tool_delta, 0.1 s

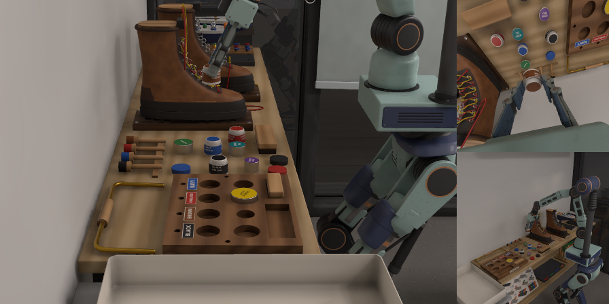R -30 445 1712, -42 91 0, 1 0 -100, 45. Base. Camera 687, 0 37 93, 100 -1 0

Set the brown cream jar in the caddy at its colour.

R498552501499500500492 B500500500
